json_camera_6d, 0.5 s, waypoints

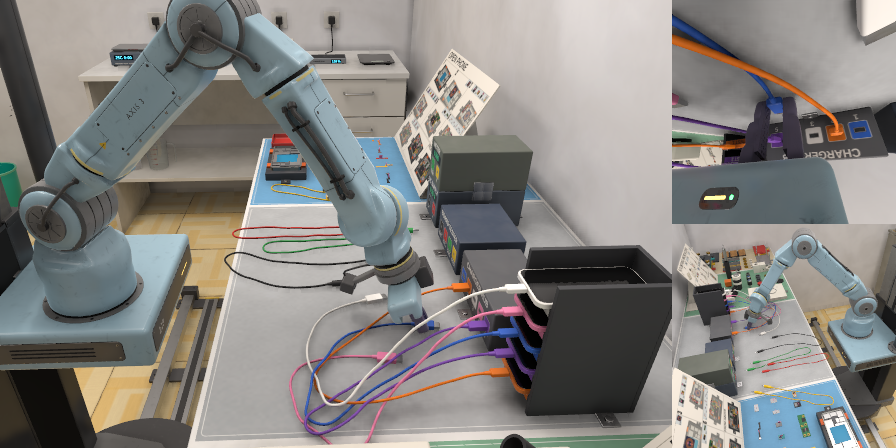R 133 145 805, 42 82 40, 11 -48 87, 16. Base. Camera 532, 0 -87 -48
{"arm": {"position": [0.133, 0.145, 0.805], "rotation": [-0.902, 0.321, 0.290, 0.109, -0.479, 0.871], "gripper": 0.016}, "base": [0.000, 0.000, 0.000]}

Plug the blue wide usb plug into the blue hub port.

{"arm": {"position": [0.134, 0.147, 0.806], "rotation": [-0.900, 0.317, 0.298, 0.119, -0.478, 0.870], "gripper": 0.000}, "base": [0.000, 0.000, 0.000]}
